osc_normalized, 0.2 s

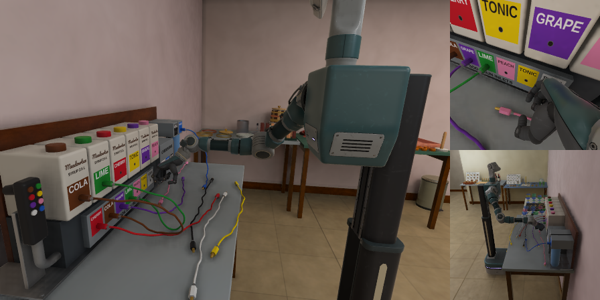R 624 -300 885, -4 46 -89, 100 7 -1, 17, tips 17 25 106, 17 69 108, 6 43 74, -10 40 66, -21 39 60. Base. Camera 261 660 1290, 10 -97 -23, -99 -11 3

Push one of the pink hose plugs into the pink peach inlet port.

[0.008, -0.001, -0.090, 0.006, -0.004, 0.015, 0.66, 0.000, 0.000, 0.000, 0.000, 0.000, 0.000, 0.000, 0.000, 0.000, 0.000, 0.000, 0.000, 0.000, 0.000, 0.000, 0.000, 0.000, 0.000]
